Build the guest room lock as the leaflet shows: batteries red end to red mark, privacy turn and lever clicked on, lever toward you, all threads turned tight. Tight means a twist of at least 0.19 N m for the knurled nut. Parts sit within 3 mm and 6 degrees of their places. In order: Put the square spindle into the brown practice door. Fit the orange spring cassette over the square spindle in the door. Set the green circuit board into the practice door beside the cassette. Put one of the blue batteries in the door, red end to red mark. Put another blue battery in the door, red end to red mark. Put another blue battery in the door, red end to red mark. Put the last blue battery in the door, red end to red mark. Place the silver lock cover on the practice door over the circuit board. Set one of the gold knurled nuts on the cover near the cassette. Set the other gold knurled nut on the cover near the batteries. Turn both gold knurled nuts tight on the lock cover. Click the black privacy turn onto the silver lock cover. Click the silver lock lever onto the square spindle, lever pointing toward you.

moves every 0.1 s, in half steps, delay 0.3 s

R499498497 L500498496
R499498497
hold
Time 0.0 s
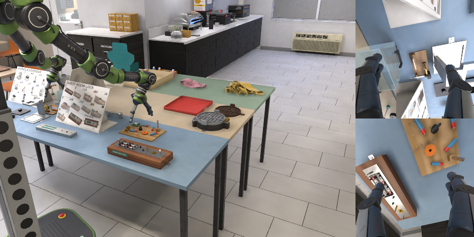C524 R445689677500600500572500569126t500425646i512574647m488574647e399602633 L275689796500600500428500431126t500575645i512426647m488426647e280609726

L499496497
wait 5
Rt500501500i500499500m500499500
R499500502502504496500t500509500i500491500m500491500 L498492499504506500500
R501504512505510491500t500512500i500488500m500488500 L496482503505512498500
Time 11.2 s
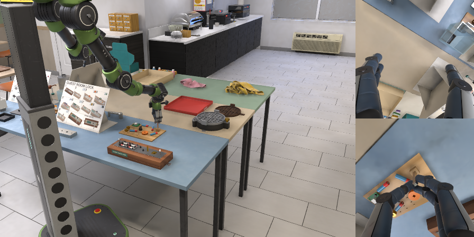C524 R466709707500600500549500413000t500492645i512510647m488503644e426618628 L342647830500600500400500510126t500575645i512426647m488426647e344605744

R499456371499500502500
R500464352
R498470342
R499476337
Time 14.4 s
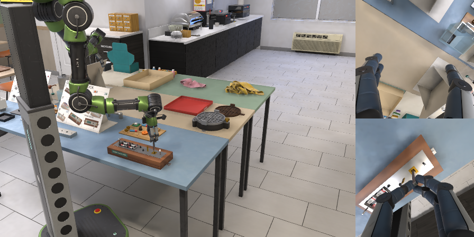C524 R466697619503600496544495411000t500492645i512509647m488503645e387629589 L342647830500600500400500510126t500575645i512426647m488426647e344605744

R499510497
R499508497
R499508497
R499508497
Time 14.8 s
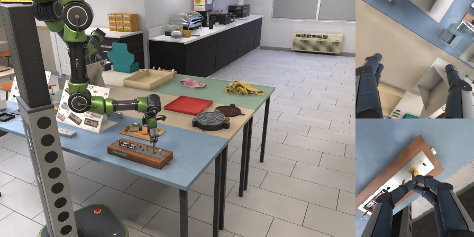C524 R466699619505600495542493410000t500492645i512509647m488503645e387629589 L342647830500600500400500510126t500575645i512426647m488426647e344605744

R499510497
R499512497
R499514497
R499514497
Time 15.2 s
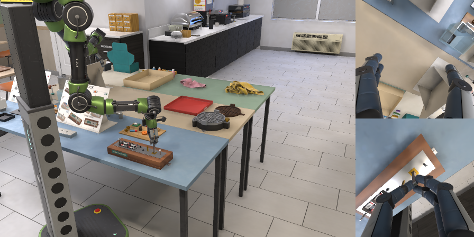C524 R466701619505600495542493410000t500492645i512509647m488503645e387629589 L342647830500600500400500510126t500575645i512426647m488426647e344605744

R499512497
R499512497
R499512497
R501514498
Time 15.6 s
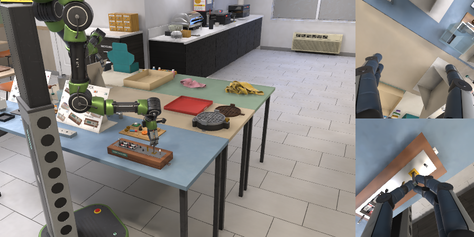C524 R465703619505600495542493410000t500492645i512509647m488503645e387629589 L342647830500600500400500510126t500575645i512426647m488426647e344605744

R501514498
R501514498
R499514497
R499512497i500489495
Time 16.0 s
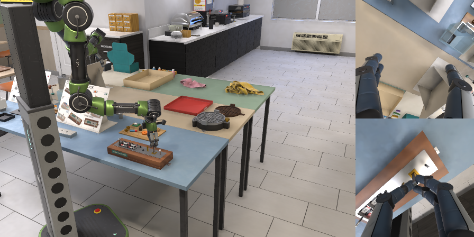C524 R465705619505600495542493410000t500492645i512509647m488503645e388629589 L342647830500600500400500510126t500575645i512426647m488426647e344605744

R499510497
R501508498
hold
hold
